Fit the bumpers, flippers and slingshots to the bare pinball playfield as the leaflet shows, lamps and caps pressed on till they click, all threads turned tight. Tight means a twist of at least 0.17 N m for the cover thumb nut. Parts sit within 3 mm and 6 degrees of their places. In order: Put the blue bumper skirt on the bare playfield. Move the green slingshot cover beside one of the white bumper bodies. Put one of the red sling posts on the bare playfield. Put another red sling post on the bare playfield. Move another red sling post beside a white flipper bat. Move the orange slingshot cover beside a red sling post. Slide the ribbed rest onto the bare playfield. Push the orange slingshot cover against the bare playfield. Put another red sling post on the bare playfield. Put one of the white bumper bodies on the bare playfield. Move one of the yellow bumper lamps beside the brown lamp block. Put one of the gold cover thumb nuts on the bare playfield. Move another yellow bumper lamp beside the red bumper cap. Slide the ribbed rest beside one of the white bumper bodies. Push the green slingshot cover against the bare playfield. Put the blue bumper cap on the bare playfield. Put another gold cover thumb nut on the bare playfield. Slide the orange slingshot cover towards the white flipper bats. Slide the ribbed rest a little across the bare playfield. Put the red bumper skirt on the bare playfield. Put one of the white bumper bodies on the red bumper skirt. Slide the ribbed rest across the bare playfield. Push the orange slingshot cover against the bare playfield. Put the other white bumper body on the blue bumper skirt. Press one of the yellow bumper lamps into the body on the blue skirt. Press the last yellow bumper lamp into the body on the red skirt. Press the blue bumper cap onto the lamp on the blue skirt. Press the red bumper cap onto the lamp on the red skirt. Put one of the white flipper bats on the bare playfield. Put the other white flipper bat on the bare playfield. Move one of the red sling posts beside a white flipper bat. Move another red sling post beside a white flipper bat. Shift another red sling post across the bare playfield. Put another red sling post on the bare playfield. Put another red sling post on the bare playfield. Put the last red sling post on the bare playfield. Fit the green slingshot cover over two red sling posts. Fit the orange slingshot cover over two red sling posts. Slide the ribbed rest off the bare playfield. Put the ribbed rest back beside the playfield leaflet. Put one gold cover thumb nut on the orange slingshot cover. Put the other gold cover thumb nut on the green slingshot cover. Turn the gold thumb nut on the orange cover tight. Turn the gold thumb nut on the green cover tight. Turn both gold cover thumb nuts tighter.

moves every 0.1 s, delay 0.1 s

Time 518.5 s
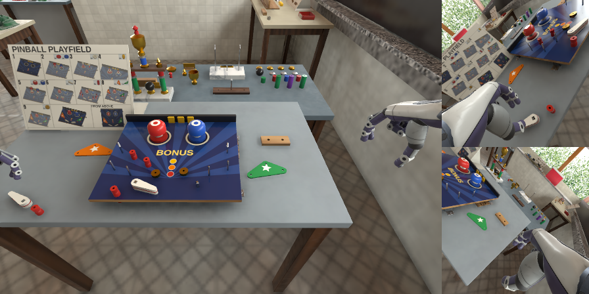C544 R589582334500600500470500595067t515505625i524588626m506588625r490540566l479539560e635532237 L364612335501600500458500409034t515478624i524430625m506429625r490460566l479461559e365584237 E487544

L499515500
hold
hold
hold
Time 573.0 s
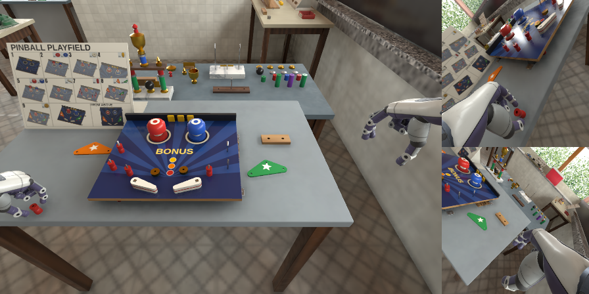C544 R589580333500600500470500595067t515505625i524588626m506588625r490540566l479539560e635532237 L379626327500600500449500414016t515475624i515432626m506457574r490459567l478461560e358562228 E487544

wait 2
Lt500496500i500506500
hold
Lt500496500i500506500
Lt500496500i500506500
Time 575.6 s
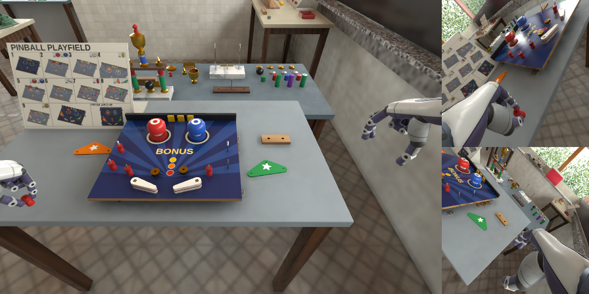C544 R589580333500600500470500595067t515505625i524588626m506588625r490540566l479539560e635532237 L382611328500600500449500414004t515468624i516443626m507455563r490458556l478458551e358559227 E487544

L540461509e501493516
L550474511
L556487512
L559495513
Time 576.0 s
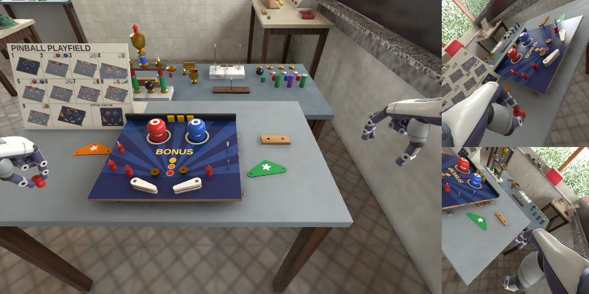C544 R589581333500600500470500595067t515505625i524588626m506588625r490540566l479539560e635532237 L400599331500600500449500414004t515468624i516443626m507455563r490458556l478458551e359558235 E487544

L559498513
L561499513e508501538
L560500513
L560500513
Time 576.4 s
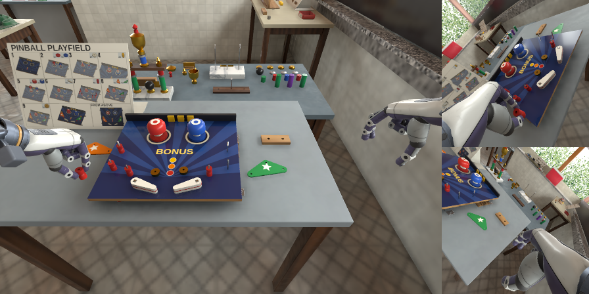C544 R589580333500600500470500595067t515505625i524588626m506588625r490540566l479539560e635532237 L426598337500600500449500414004t515468624i516443626m507455563r490458556l478458551e362559250 E487544

L560500513
L560500513
L560500513e525501547
L560500513e529499547
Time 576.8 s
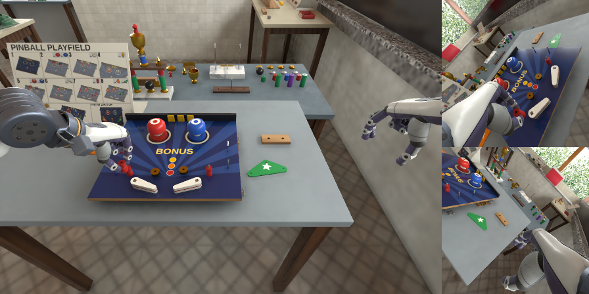C544 R589580333500600500470500595067t515505625i524588626m506588625r490540566l479539560e635532237 L450599341500600500449500414004t515468624i516443626m507455563r490458556l478458551e371560268 E487544

L559500513e533499546
L560500513e537500545
L559500513e539499542
L560499513
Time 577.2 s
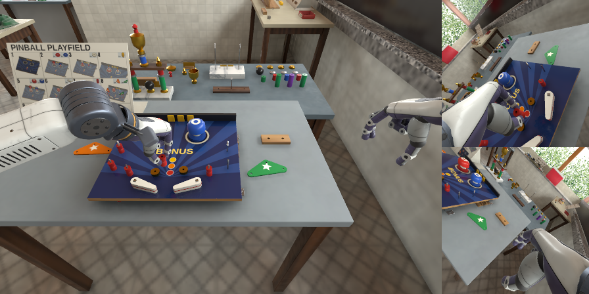C544 R589580333500600500470500595067t515505625i524588626m506588625r490540566l479539560e635531237 L473598346500600500449500414004t515468624i516443626m507455563r490458556l478458551e385559285 E487544

L559500513
L560500512
L558501512
L557502512e550497526
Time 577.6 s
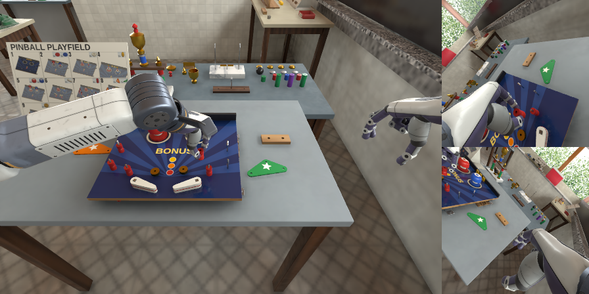C544 R589580333500600500470500595067t515505625i524588626m506588625r490540566l479539560e635532237 L494598350500600500449499414004t515468624i516443626m507455563r490458556l478458551e404559299 E487544

L545507510
L526514506
L508515502
L501509500
